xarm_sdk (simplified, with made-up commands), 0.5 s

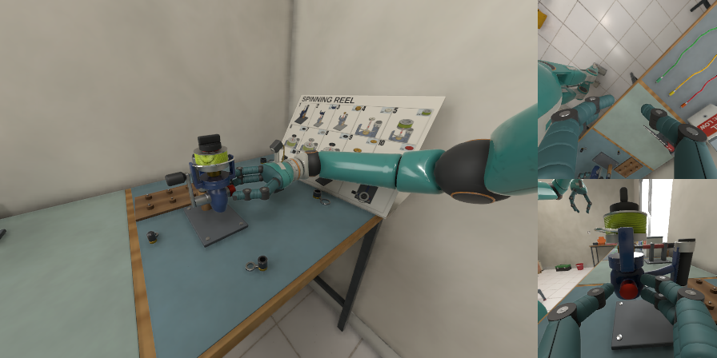R 454 -250 90, 18 98 -3, 98 -18 1, 36, tips 0 -27 145, 12 26 146, -12 26 146. L 292 339 334, 1 0 -100, 85 53 1, 47, tips 0 27 145, 12 -26 147, -12 -48 147. Base. Head -46 26. Camera 172 -66 272, 63 -65 -43, -72 -70 0
right.set_servo_cartesian([454.4, -250.5, 90.0, 166.5, -88.2, 93.0])
right.set_gripper_position(239)
right.move_thumb(0.0, -26.9, 145.1)
right.move_index(11.5, 25.7, 146.2)
right.move_middle(-11.5, 25.7, 146.2)
left.set_servo_cartesian([291.5, 338.6, 334.4, 179.7, 0.3, 122.0])
left.set_gripper_position(317)
left.move_thumb(0.0, 27.3, 145.3)
left.move_index(11.5, -25.7, 146.7)
left.move_middle(-11.5, -48.0, 146.7)
base.move(0.0, 0.0, 0.0)
head.move(-45.8, 25.7)

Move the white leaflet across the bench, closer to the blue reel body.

right.set_servo_cartesian([451.7, -267.8, 90.3, 166.5, -88.2, 93.0])
right.move_index(11.5, 25.9, 145.7)
right.move_middle(-11.5, 25.8, 146.1)
left.move_thumb(0.0, 26.9, 144.7)
left.move_index(11.5, -25.2, 146.9)
left.move_middle(-11.5, -47.9, 146.8)
base.move(0.0, -0.2, 0.0)
